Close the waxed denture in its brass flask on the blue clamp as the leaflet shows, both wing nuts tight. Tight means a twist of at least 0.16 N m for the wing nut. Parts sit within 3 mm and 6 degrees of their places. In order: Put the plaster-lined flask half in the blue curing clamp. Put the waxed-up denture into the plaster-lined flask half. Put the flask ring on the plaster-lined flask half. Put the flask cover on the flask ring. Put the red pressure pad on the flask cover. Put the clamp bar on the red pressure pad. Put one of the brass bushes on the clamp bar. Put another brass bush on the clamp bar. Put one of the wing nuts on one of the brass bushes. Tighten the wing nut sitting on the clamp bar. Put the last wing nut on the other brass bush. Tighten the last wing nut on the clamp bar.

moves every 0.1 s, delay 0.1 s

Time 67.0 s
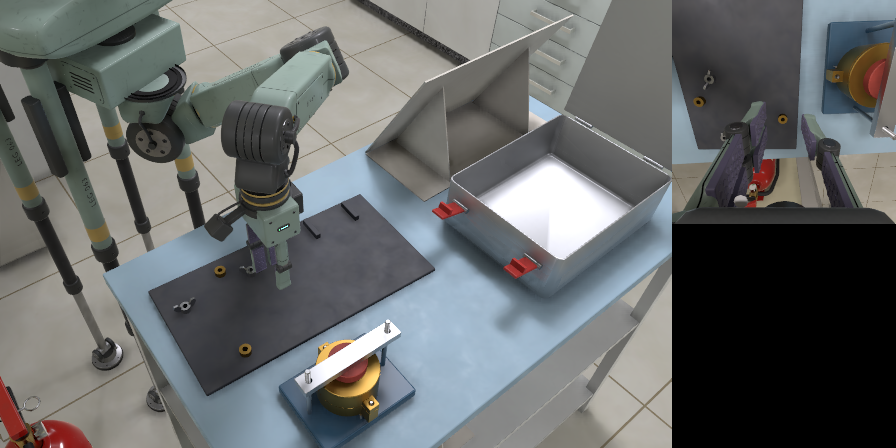C546 R477671396501600500555499417035e492637478

R464510538501502501500
R465513538
R466517537500502502500
R469524534
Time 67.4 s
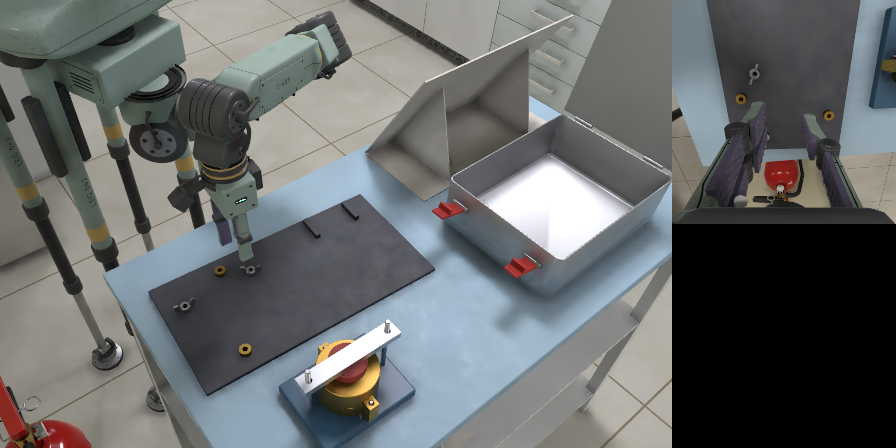C546 R461676412502600500553499415035e493637492

R472530530501501501500
R479533523501501501500e507516511
R485534516e513528502
R493528508e512526497
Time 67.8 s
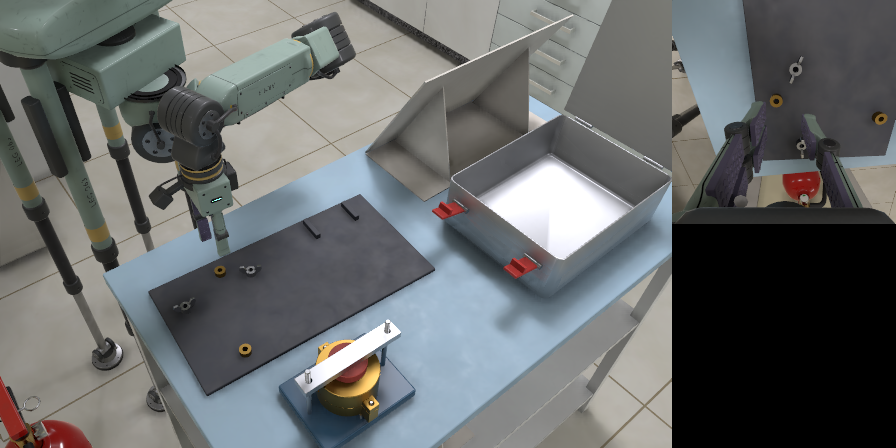C546 R451689424501600500551499414035e495642500

R497520503501501501500e506513498
R499510501e502504500
R499504500e502503500
Re501502500
